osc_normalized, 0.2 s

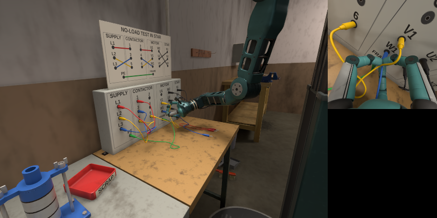R 548 -72 107, 94 11 -32, 16 -98 13, 2, tips 0 -9 138, 7 4 137, -9 5 137. Base. Camera 47 667 381, 56 -79 -27, -82 -57 -4

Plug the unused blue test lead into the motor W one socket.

[0.045, -0.002, 0.000, 0.000, 0.000, 0.000, 1.00, 0.000, -0.014, -0.002, -0.012, -0.007, -0.004, -0.013, 0.015, -0.003, -0.002, 0.000, 0.000]
